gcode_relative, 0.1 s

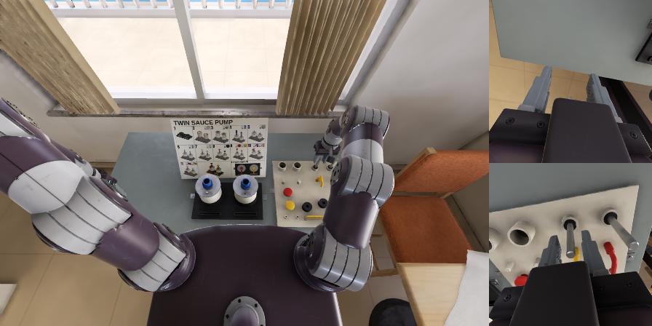R 516 -361 80, -1 -1 -100, 0 -100 1, 33. L 274 466 215, -1 -1 -100, 2 -100 1, 54. Base. Head 0 58. Camera 12 0 864, 53 0 -85, 0 -100 0

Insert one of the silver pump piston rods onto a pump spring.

T1 G91 G1 X0.0 Y0.0 Z0.0 A0.0 B0.0 C0.0 S0.0
